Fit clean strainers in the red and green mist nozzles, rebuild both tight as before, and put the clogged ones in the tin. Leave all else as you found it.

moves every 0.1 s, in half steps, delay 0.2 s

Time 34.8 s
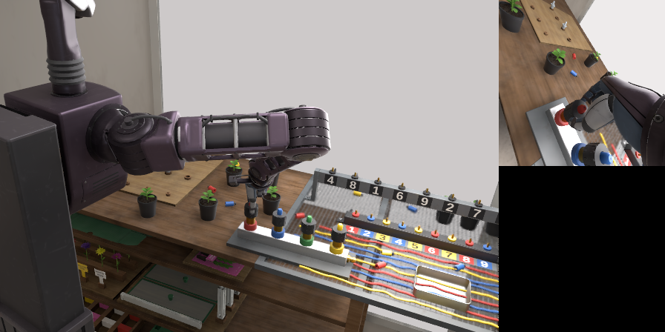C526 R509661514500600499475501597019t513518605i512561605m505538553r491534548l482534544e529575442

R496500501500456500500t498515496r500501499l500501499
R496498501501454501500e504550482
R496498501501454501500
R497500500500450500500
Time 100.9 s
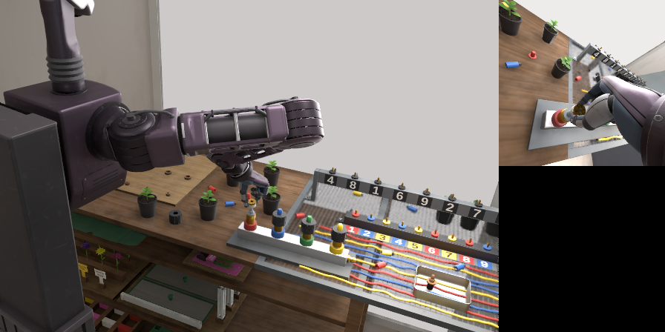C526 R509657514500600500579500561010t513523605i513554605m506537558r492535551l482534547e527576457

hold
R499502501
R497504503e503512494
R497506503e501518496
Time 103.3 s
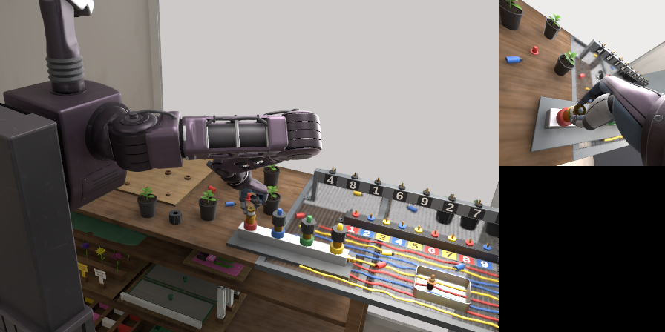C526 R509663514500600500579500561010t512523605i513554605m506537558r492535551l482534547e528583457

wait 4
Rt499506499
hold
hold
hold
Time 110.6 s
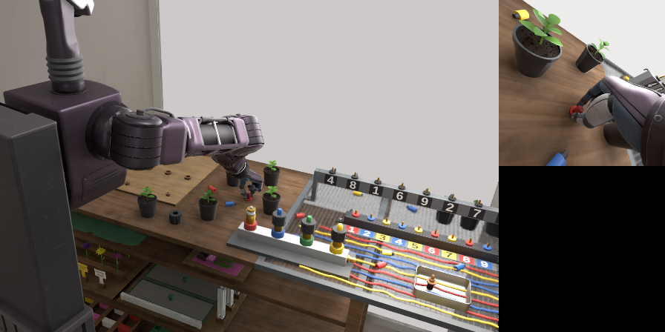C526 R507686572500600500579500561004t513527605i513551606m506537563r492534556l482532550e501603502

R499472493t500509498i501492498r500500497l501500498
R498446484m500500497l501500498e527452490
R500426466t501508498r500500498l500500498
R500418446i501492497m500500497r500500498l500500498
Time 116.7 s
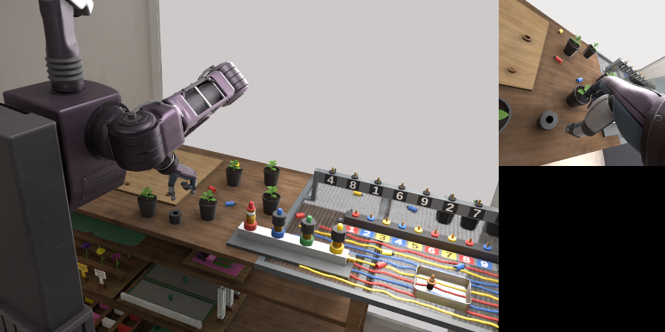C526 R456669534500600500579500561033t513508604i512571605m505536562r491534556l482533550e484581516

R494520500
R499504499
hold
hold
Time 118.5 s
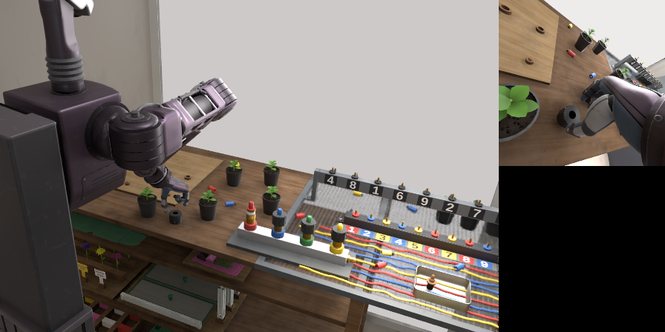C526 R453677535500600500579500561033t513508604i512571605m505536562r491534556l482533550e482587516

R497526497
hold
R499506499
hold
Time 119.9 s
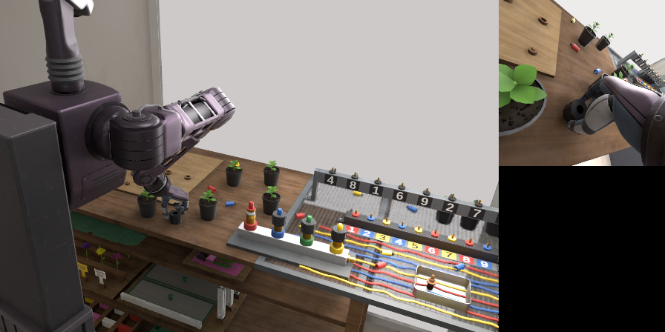C526 R453683534500600500579500561023t513514605i512563605m506536562r491534556l482533550e481592516

Rt500501500i501498500
Rt500506499i501493499m500500499r500500499
Rt501512497i502488497m500500497r500500497l501500498
Rt501515497i502485496
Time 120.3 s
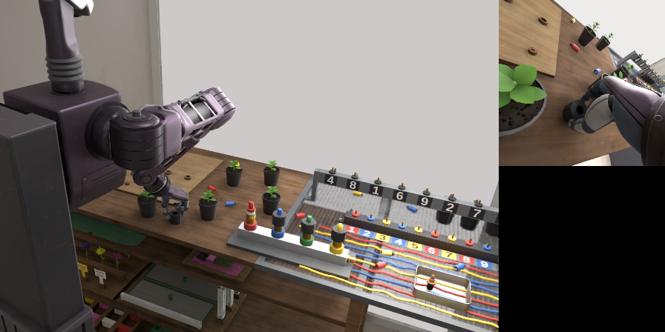C526 R453683534500600500579500561021t513515605i513561606m506536562r491534555l482533550e481592516

Rm500500497
R501486499500484500500t501516497i501485496m500500497r500500498l500500498e518492493
R506460497500456500500r500500498e545466483
R514438494500432500500m500500497r500500498l500500498e573450465
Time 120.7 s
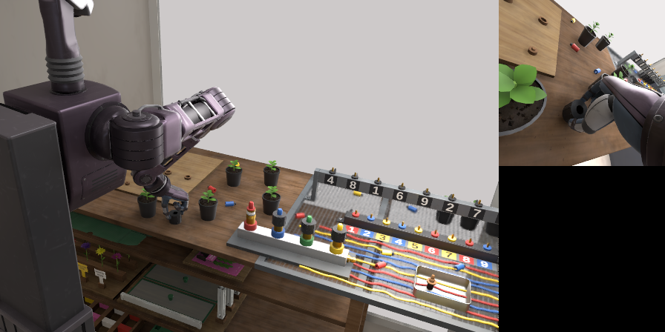C526 R453682534500600500577500564019t513516604i513560605m506536558r491534553l482533547e483592516

R524430490500420500500e606450438
R534432486500418500500m500500497r500500498l501501498e617452416
R542438483501416501500e621452391
R547444481500416500500e613458373
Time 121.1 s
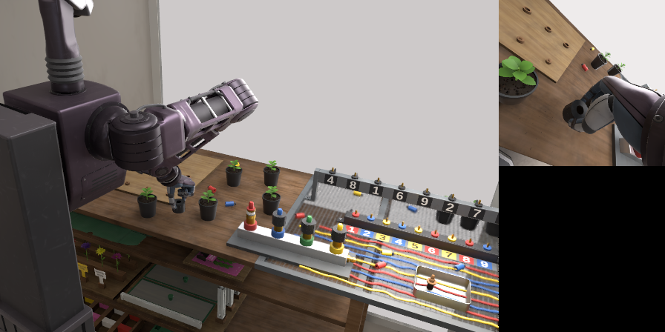C526 R458669532500600500534500594019t513517604i512560605m506536555r492534550l482533545e501582504

R554446480500414500500m500501499r500501498l500501499e596458362
R556452480500418500500e565452376
R554458480499420501500e535438408
R548466483497430500500e511436443
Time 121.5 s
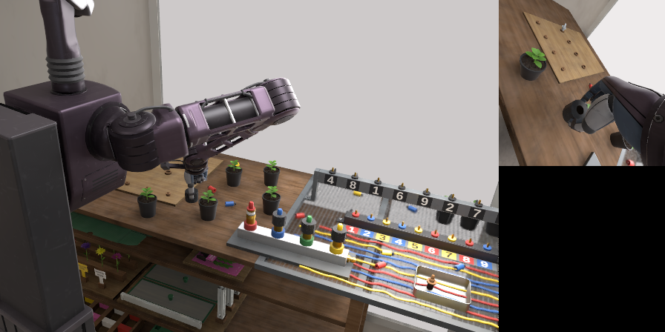C526 R469658528501600500475500597019t513517604i512560605m506537553r492535548l482535544e520572478

R535476490500450500500e503458466
R523486494500468500500e503482477
R518490496500474500500e505496480
R517490494500476500500e508504477
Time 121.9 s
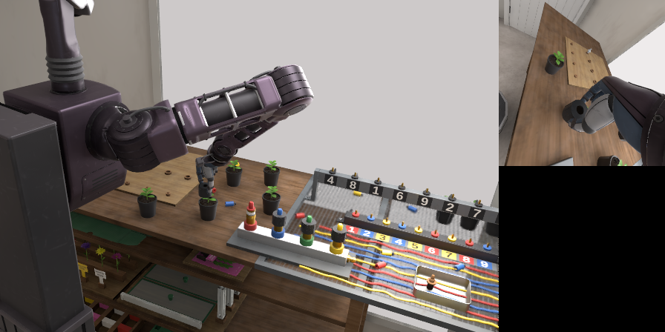C526 R477652525500600500439500579019t513517604i512560605m506537553r492535548l482535543e522564469

R514490494500476500500
R513490493500476500500
R518488490500470500500
R538482484499448499500
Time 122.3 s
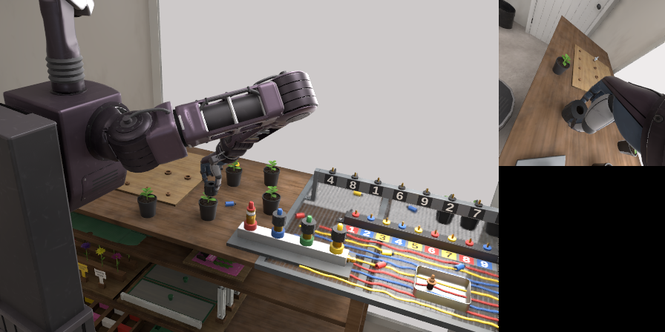C526 R481651524500600500428500570019t513517604i512560605m506537553r492535548l482535543e525568463

R556476480499426499500
R566474475500416500500
R569478475501414501500
R569486475500414500500e495500531
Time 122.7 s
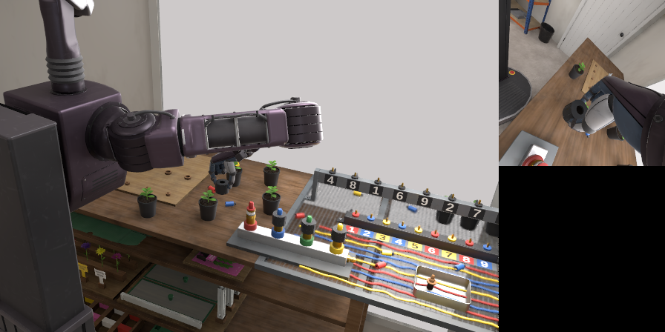C526 R492646520500600500405500531019t513517604i512560605m506537553r492535548l482535543e528578456

R568496477499414499500e490492544
R558516481499414499500e485488561
R547534484499422499500e477470572
R525542491500450497500
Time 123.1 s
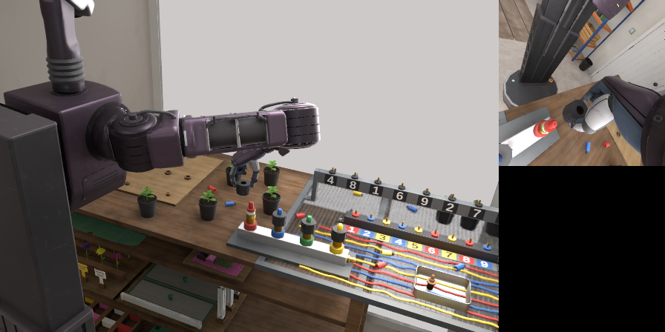C526 R505646515499600501404499472019t513517604i512560605m506537553r492535548l482535543e526578464

R510540496
R500526497
hold
R497500500
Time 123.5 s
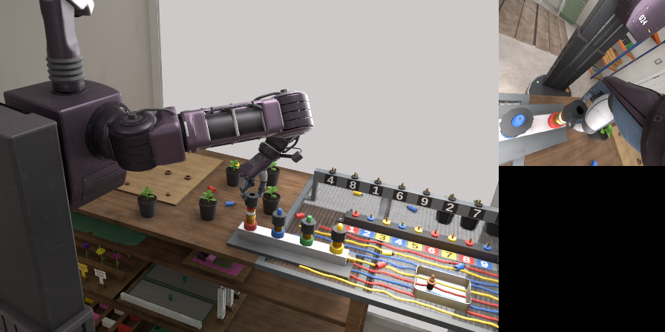C526 R509653514499600500413500451019t513517604i512560605m506537553r492535548l482535543e524578471

hold
hold
hold
hold
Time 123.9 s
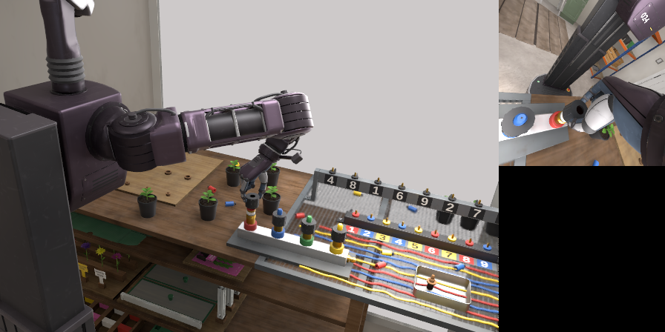C526 R509654514500600500413500452019t513517604i512560605m506537553r492535548l482535543e524578471

R497500500
R497504500
R497506500
R497508500t500516497r500501499l500500499
R497508500
R496510499
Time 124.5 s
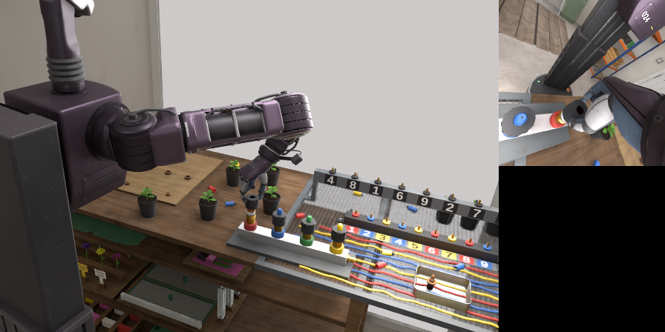C526 R509655514500600500412500452019t513517604i512560605m506537553r492535548l482535543e524579471

R496510499
R497510500
R499508499
R499508499
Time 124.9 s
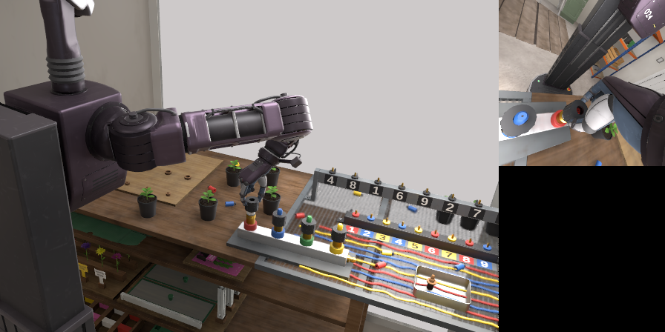C526 R509657514500600500412500452019t512517605i512560605m506537553r492536547l482535543e524580472

R497508500
R497510500
R497510500
R497508500
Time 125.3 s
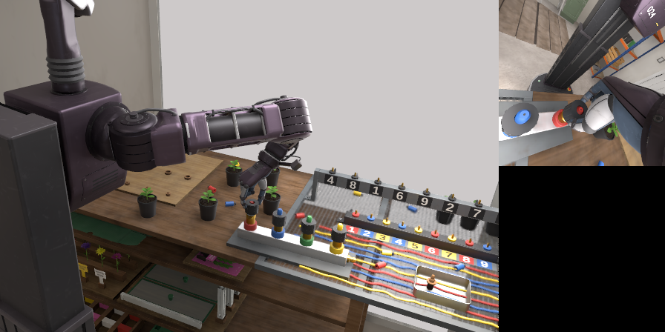C526 R509659514500600500413500452019t512517605i512560605m506537553r492536547l482535543e524581472

R497504500
hold
hold
R497498500500516500500
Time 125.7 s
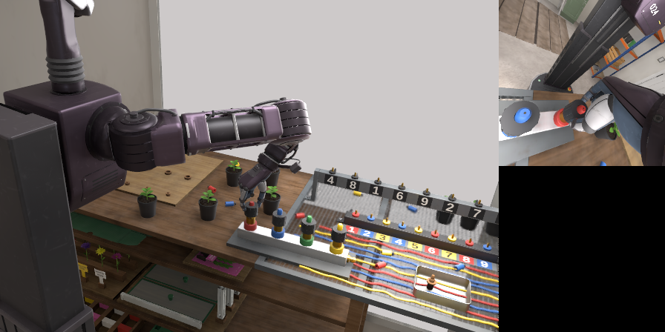C526 R509660514500600500413500452019t512517605i512560605m506537553r492536547l482535543e524582473

R497498500499536499500e507492479
R497498500500566500500e518506445
R497498500500590500500e526524414
R500498500500606500500
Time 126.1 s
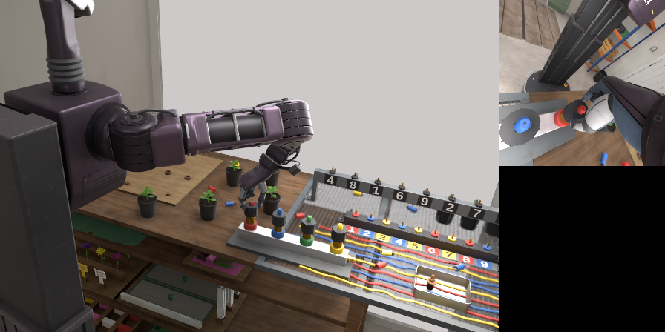C526 R509660514501600500403501475019t512517605i512560605m506537553r492536547l482535543e525582467

R500498500500606500500e516510404
R499498501501580501500
R499498501501554501500
R499498501500540500500
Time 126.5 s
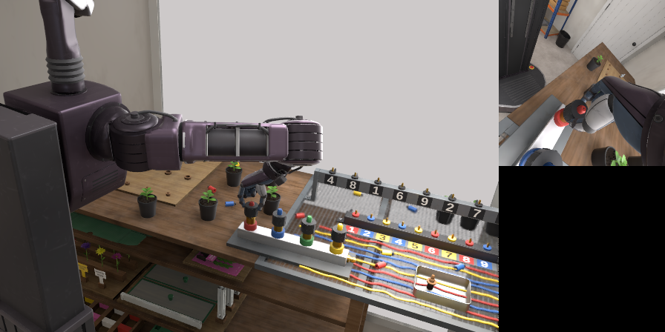C526 R509660514500600500409500541019t511518605i512561605m506537553r492536547l482535543e529585450

R497498500500536500500
R497498500501536499500e501504467
R499498499500538500500
R500498500499546499500
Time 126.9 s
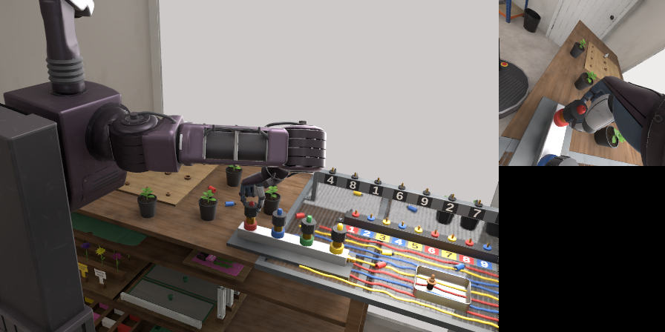C526 R509660514500600500424500565019t512517605i512561605m506537553r492536547l482535543e529585443

R500500500499556499500
R500500500501562499500t503514496
R499498499500562500500e498496476
R497498497500560500500
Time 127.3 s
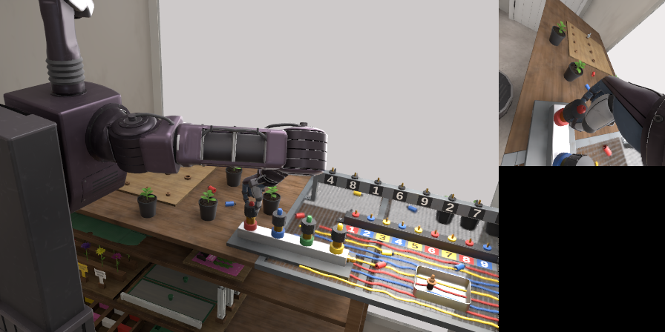C526 R509660514501600500453500588019t512518604i512561605m506537553r492536547l482535543e528582439

R499500499500560500500
R499498499500560500500
R499498499499572499500
R499498499499588499500
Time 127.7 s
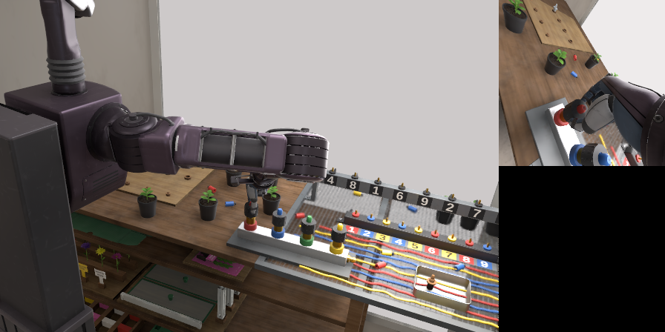C526 R509660514500600500493500600019t513518604i512561605m506537553r492536547l482535543e528586434

R499498499501600499500
R499498499501608499500t500514497
R499498499501596499500
R497498500500574500500e498508568
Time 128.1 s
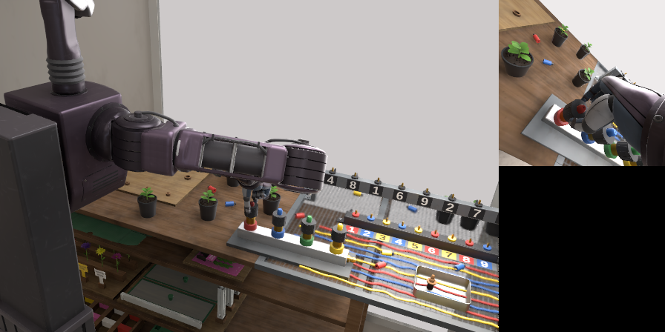C526 R509660514500600500557500582019t513518604i512561605m506537553r492536547l482535543e528592440

R494500500500558500500e498456588
R496500499497552500500
R496498499497562500500
R499498499497584500500e453394645
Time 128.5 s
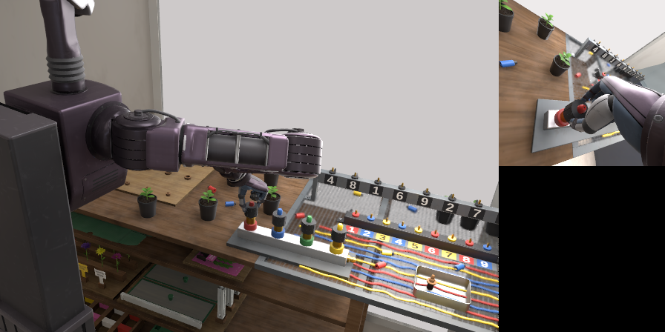C526 R509661514500600501588500548019t511518604i512561605m506537553r492536547l482535543e528587456

R500498497499602499500e440414635
R500498497499610499500e440448607
R497498497499590499500e454466570
R497498497499550499500
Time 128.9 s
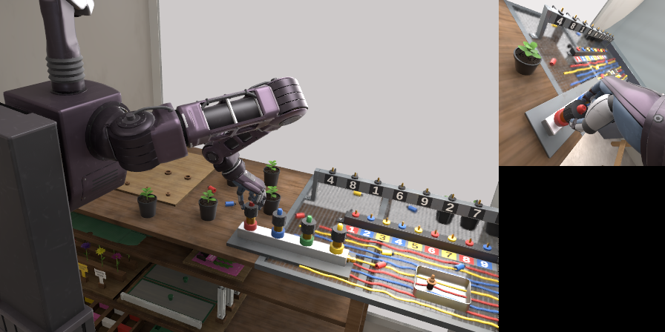C526 R509661514500600500599500484019t512517604i512560605m506537553r492536547l482535543e518570482

hold
hold
Rt502512498i502488498
R497498500500498500500t501505499i501496499
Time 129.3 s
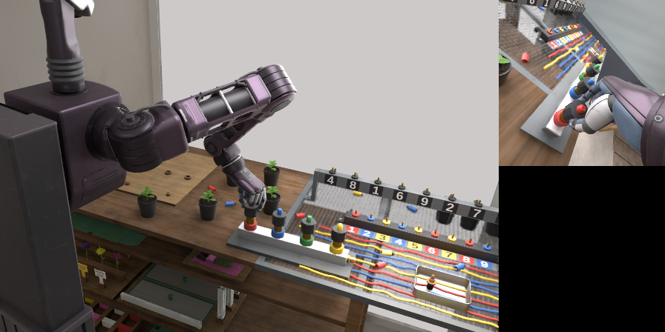C526 R509661514501600500593499462019t512517604i512560605m506537553r492536547l482535543e515569487

R497498500500494500500t500499500i500501500
R497498500500488500500t499497500i499503500
R497498500500468500500t499496500i499505500
R497498500500444500500t500495500i500506500m500499504r500498502l500499503
R499498499500420500500t501497500m500499506r500498505l500499502e528500455
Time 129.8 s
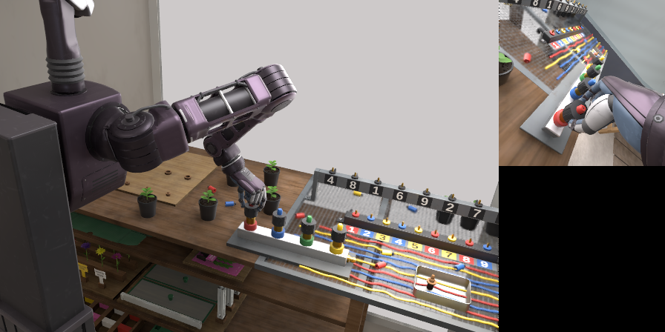C526 R509660514500600500595499469023t512514604i512562605m506537553r492536547l482535543e515568486

R496498499501404501500t501499500i501502500m500499506l500499505e543516425
R497500497501396501500m500500505l500499503e553528395
R496500499500396500500r500500502e548532382
R497498500500396500500r500500502l500500501e540532371
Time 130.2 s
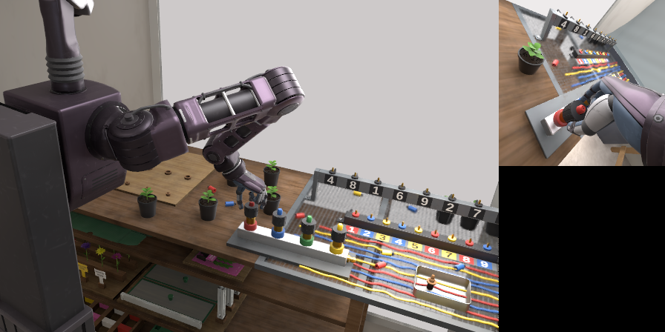C526 R509660514500600500596500527028t512511604i512567605m506536559r492534552l482533546e522570472

R497498500500394500500m500500501l501500501
R497500500501394501500r500500502l501500501
R497500500501398501500l500500501
R500500500501416501500l500500502
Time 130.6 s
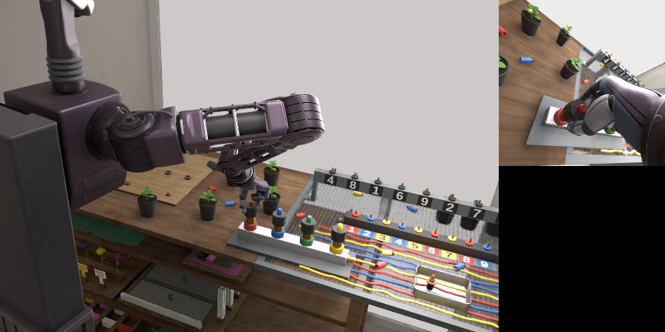C526 R509660514500600499552501585028t513511604i513567605m506536562r492534554l482533548e528575449

R501498501503434500500r500500501
R499498501500444500500
R497498500500448500500
R499498501500450500500
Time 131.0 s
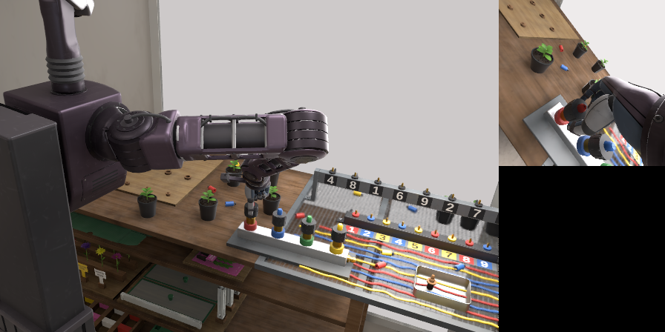C526 R509661514500600500498500600028t513511604i513567605m506536562r492534555l482533550e528576440

R499500501500454500500e501502501
R499500501501456499500e501520499
R496500501500456500500
R497500500500446500500e504552490
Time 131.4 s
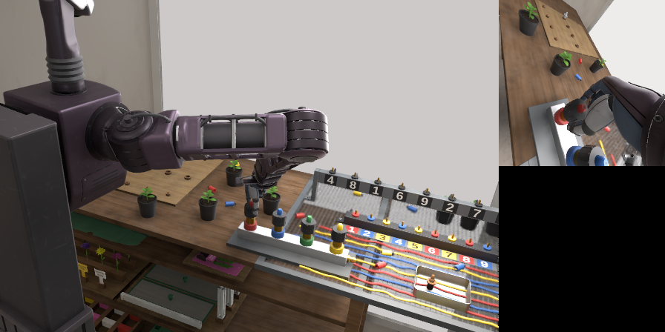C526 R509660514500600499465501594028t513511604i513567605m506536562r492534556l482533550e528577441

R496498499500424500500
R497500497500404500500
R496498501501396501500
R496498504501392501500
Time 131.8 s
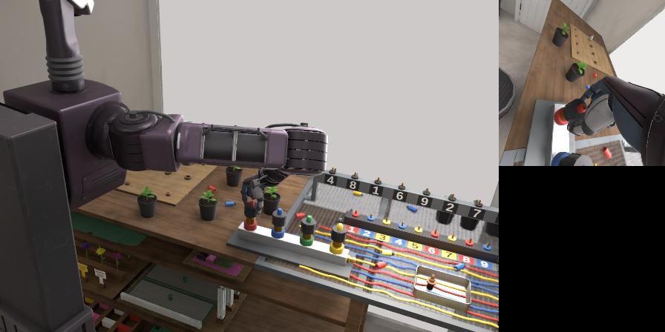C526 R509661513501600499428501569028t513511604i513567605m506536562r492534556l482533550e529586443

R496498501500394500500e491502586
R497500500499394499500
R499498499499394499500e481488591
R499500499499408499500e479480578
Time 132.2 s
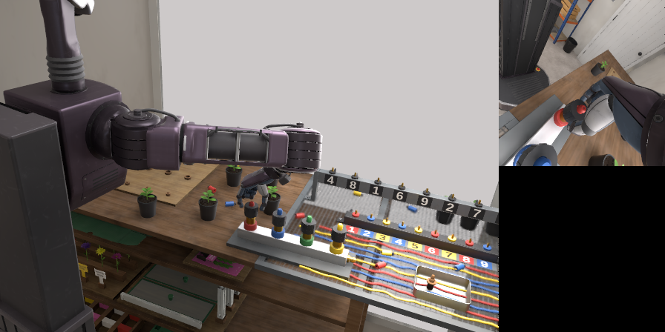C526 R509660514500600500400500501028t513511604i513567605m506536562r492534556l482533550e527588460

R500498500499450499500
hold
R499500496500498500500
hold
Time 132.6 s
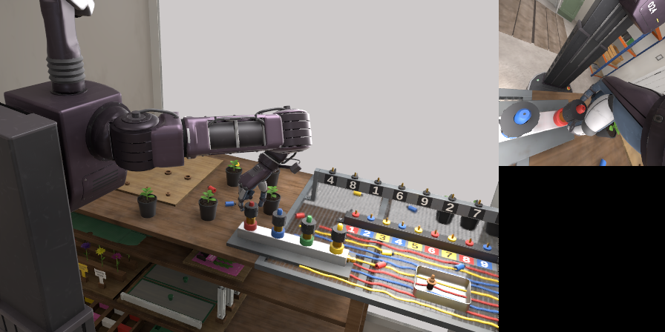C526 R509660514500600500412500452028t513511604i513567605m506536562r492534556l482533550e524586471

hold
hold
hold
hold
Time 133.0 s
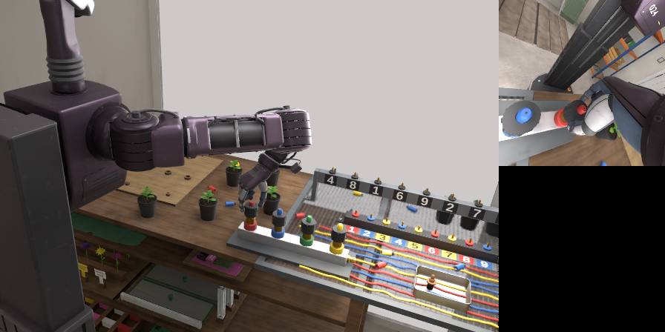C526 R509660514500600500413500451028t513511604i513567605m506536562r492534556l482533550e524586470

R496498499
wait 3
Rt500505500i500495500
R499500501500502497500
Rt500505500i500495500
R497498500500502500500t500504500i500495500
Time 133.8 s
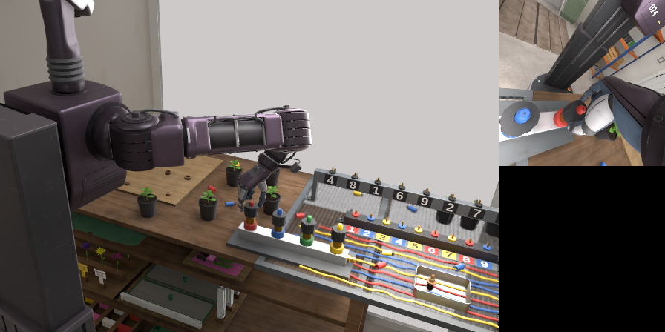C526 R509660514500600500412500452025t513513604i513565605m506536562r492534556l482533550e524586470

R497498500500504500500t500504500i501500500
R497498500500508500500i500496499
R497498500500522500500t501509498i501490498m500500498r500500498l500500498
R497500497500542500500t501514497i501485497m500500497e511496469
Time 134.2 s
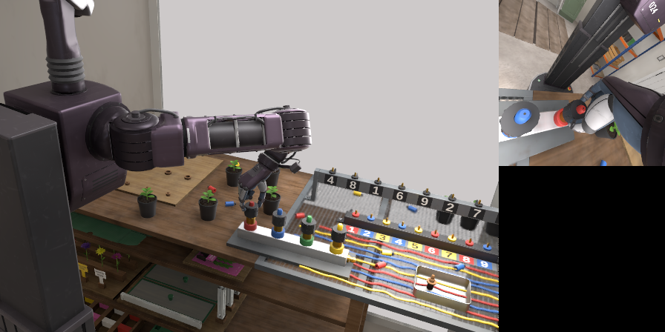C526 R509660514501600500411500454021t513516605i513563605m506536562r492534556l482533550e525586470

R497500497500570500500r500500497l501500498
R497498497500594500500t502515497i502485497m500500497l501501498
R499498499501604499500r500500498
R497498500501606499500m500500497r500500498l500500498
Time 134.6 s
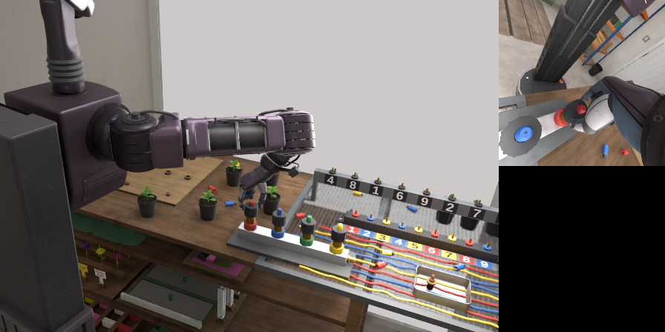C526 R509661514500600499401500490019t511517604i513561605m506536559r492534553l482533548e527586460

R497500500501608499500t504515497r500500498l500500498
R499500499501606501500e502494421
R499500499501588501500m500500498r500500498l500500498
R497500500501570499500
